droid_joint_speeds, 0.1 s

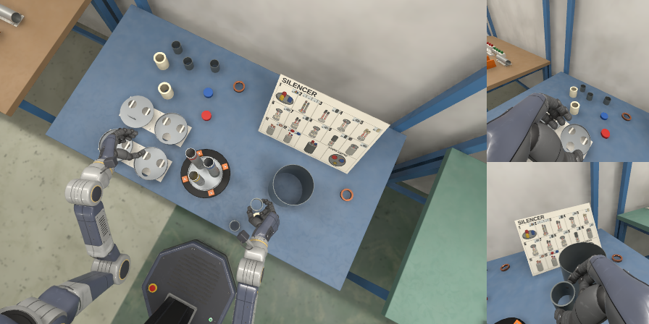R joints 51 13 -66 102 0 -53 72, 553 -111 242, 41 57 -71, 81 -58 1, 22, tips 14 20 124, 15 70 125, 6 45 62, -10 43 56, -22 42 51. L joints 4 21 17 110 1 -78 45, 550 318 336, 52 -37 -77, -58 -82 0, 49, tips 15 -15 124, 21 -79 125, 4 -79 126, -13 -79 121, -27 -81 109. Torso joints 706. Base. Camera 494 -79 1260, 16 7 -98, 45 -89 1

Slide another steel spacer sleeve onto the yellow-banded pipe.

[-1.04, 0.28, 0.08, -0.02, -0.72, -0.47, 1.13, 0.92, 0.000, 0.000, 0.000, 0.000, 0.000, 0.000, 0.000, 0.000, 0.000, 0.000, 0.000, 0.000, 0.000, 0.000, 0.000, 0.00, 0.00, 0.00, -0.01, 0.00, 0.00, 0.00, 0.48, 0.000, 0.000, 0.000, 0.000, 0.000, 0.000, 0.000, 0.000, 0.000, 0.000, 0.000, 0.000, 0.000, 0.000, 0.000, 0.000, 0.000, 0.000, 0.00]
